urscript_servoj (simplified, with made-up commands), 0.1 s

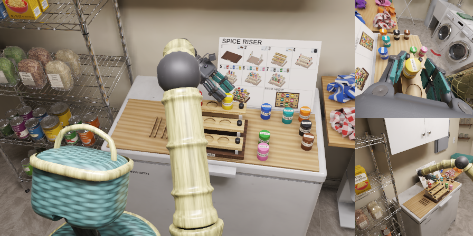R joints 136 -8 4 75 -38 -98 136, 792 -263 203, -41 -71 -57, -86 51 -1, 48. Torso joints 496. Camera -277 -271 1077, 72 14 -68, 11 -99 -8
servoj([2.3776, -0.1334, 0.0655, 1.3121, -0.6702, -1.7121, 2.3655])
rq_move(147)
set_torso([0.496])

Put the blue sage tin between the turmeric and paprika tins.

servoj([2.4099, -0.1082, 0.0811, 1.2820, -0.6825, -1.7520, 2.3126])
